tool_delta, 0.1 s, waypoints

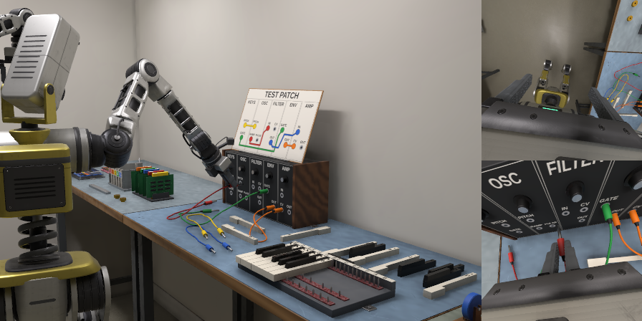R -31 375 1853, 51 77 38, 60 1 -80, 12. L -675 32 1682, 0 100 0, 92 0 39, 110. Base. Camera 495, 0 16 99, 100 0 0

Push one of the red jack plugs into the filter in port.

R502516512497500504488 L500501500 B500500500
